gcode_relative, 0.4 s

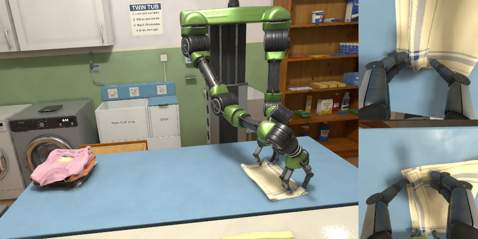R 654 73 874, 4 5 -100, 8 -100 -5, 47, tips 0 -32 145, 12 32 146, -12 31 146. L 429 49 872, -1 5 -100, 8 -100 -5, 46, tips 0 33 145, 12 -30 146, -12 -30 147. Base. Camera 1482 -431 1458, -95 7 -31, 9 99 -6

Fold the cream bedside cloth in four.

T1 G91 G1 X-0.1 Y6.1 Z1.2 A1.6 B-0.4 C0.0 S46.3
T1 M100 (middle) 0.0 -1.3 -0.1
T2 G91 G1 X0.5 Y5.3 Z0.3 A0.9 B0.1 C0.0 S46.0
T2 M100 (index) 0.0 1.4 0.4
